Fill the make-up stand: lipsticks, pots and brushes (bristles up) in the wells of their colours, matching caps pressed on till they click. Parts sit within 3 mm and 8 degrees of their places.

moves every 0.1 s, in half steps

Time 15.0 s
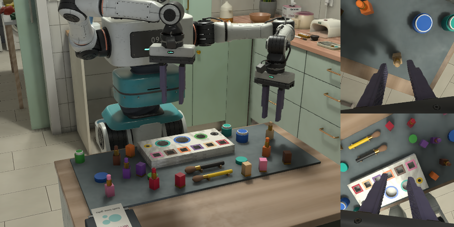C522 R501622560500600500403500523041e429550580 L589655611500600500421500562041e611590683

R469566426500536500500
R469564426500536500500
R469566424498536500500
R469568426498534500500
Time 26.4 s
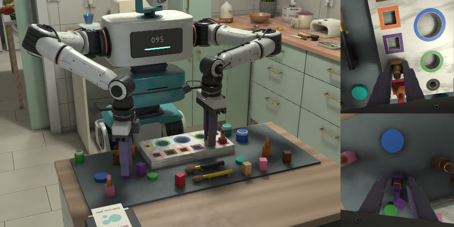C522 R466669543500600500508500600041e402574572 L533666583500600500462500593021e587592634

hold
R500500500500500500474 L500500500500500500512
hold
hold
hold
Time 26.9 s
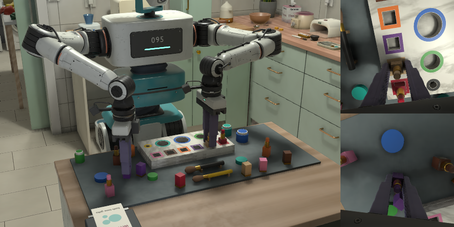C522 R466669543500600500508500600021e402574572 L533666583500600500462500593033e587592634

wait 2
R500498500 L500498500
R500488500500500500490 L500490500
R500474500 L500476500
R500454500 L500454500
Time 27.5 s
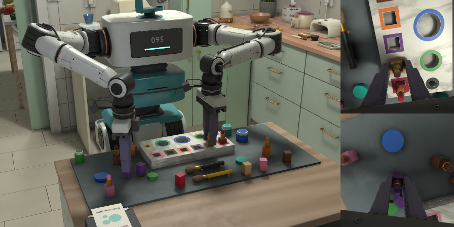C522 R466666543500600500508500600021e402573573 L533663583500600499462500593033e588590634

R504440502 L504438500500498500508
R517444512500496500500 L518438498500492500500
R533458522500492502500 L539448497502486500500e514472518
R560478538500486502500 L564466492502476500500e523482527
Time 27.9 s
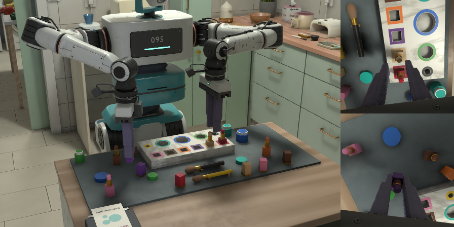C522 R470655546500600500505500600021e403568574 L537651583500600500457500590041e589584637

R578492550500480500500 L582484490500468500500e530490536
R586500555500478498500 L592496489500466500500
R588500555500480498500 L592498487500466500500
R588500557500480500500 L592500487500464500500
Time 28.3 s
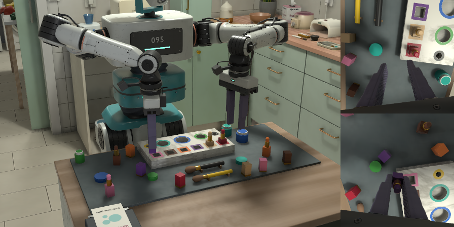C522 R488654557500600500490500599021e417566572 L556648580499600500436500577041e595584644

R588502557500478500500 L592504489500466500500
R588502557500478498500 L584508490500468498500
R588504555502480498500 L574512491500472498500
R582506553502482498500e579506512 L560518491500478498500
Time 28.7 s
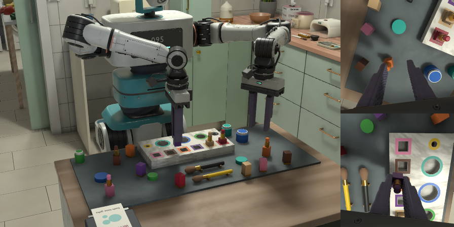C522 R507654570500600500474500597021e435567573 L574650578500600500419500559041e599586649

R573508547500482498500e571504515 L543524493498484500500
R558514537498486498500 L521522497498492500500
R543518528500490498500 L506518499
R523518513500494500500 L500510500
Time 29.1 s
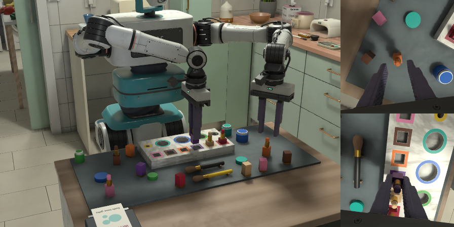C522 R521657578500600500464500593021e448569575 L580655577499600500415500553041e600588650

R507518505
R500510500
R498502500500500498500
hold
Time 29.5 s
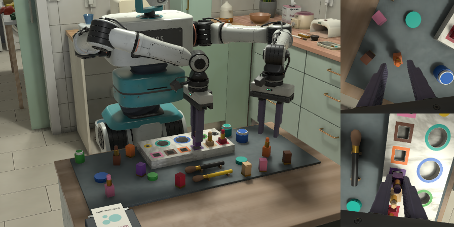C522 R521660579500600500463500593021e449570575 L580655577500600499415500553041e600588650

hold
R502504498 L498508500500498500500
R502508498 L498518500
R500510500 L498532500e499506496
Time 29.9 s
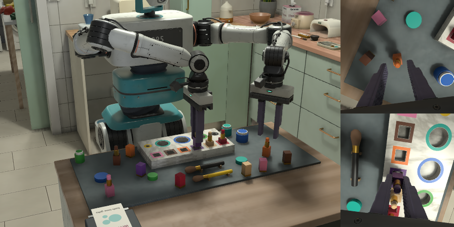C522 R522660579501600500463500593021e449571575 L580657577500600499415500552041e600589650

R500512500 L498540500
R500516500 L498542500
R500520500 L500542500
R500520500 L500532500
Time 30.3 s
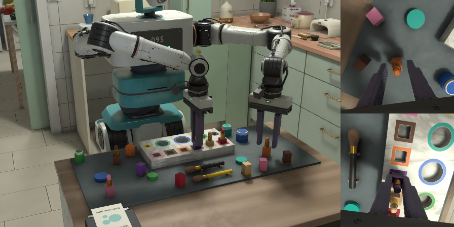C522 R522664579501600500463500593021e450573575 L580666577500600500415500552041e600592649

R500516500 L500522500
R500508500 L500512500
hold
hold
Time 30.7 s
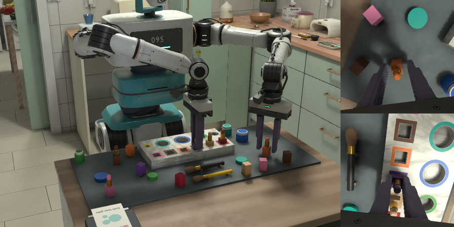C522 R522666579501600500463500593021e450574575 L580669577500600499415500552041e600594649

hold
R500502500500500500512 L500498500500500500474
hold
hold
hold
